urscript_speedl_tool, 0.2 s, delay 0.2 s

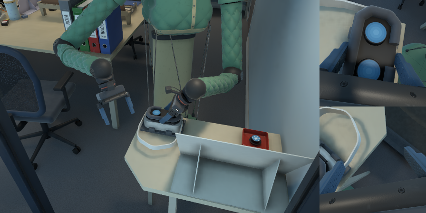R -166 719 831, 34 83 -45, -80 0 -60, 110. L 26 778 913, -59 79 15, 25 0 97, 83. Camera 855, 0 63 78, 100 0 0

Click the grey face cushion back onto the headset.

speedl(in_tool([0.001, 0.001, 0.002, 0.00, 0.00, 0.00]), a=5) # right
rq_move(0) # right
speedl(in_tool([0.019, -0.003, -0.027, 0.00, 0.00, 0.00]), a=5) # left
rq_move(85) # left
